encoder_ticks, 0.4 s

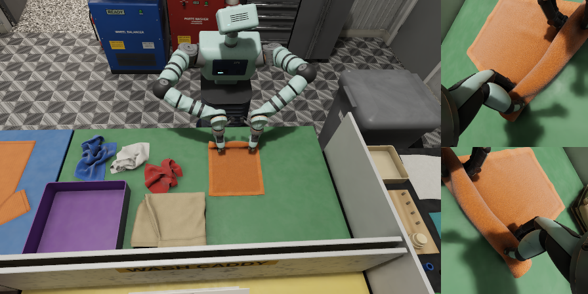R joints 101 47 -90 99 105 -82 92, 514 -67 827, -42 -5 -91, 90 11 -42, 13, tips 12 26 104, 17 52 105, 3 52 105. L joints 120 47 -117 101 111 -58 83, 513 96 827, -43 5 -90, -90 11 43, 13, tips 13 -27 104, 17 -52 105, 3 -53 105. Torso joints 162. Base. Camera 1321 -165 1953, -58 7 -81, 6 100 5
3201,2580,1028,3170,3246,1119,3097,13,12,26,104,17,52,105,3,52,105,3412,2586,722,3197,3311,1392,2990,13,13,-27,104,17,-52,105,3,-53,105,162,0,0,2048

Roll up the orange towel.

3195,2586,1030,3182,3170,1142,3117,17,12,25,104,17,54,105,3,54,105,3415,2591,713,3209,3217,1430,3039,18,12,-24,105,18,-55,106,3,-54,106,162,0,0,2048
